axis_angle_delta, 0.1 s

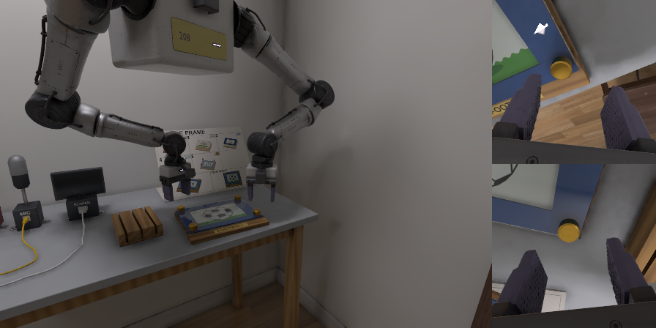R -71 21 86, -1 0 -100, -11 -99 0, 60. L 189 143 88, 0 0 -100, 92 40 0, 60. Base. Camera 567 -555 398, -51 82 -25, 85 53 0

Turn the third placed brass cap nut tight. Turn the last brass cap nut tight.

right position: -2.6 -1.2 4.2; rotation: -0.96 -0.25 0.11 0.1
left position: 4.1 2.0 3.2; rotation: 0.89 0.38 0.26 0.1
base: 0.0 0.0 0.0
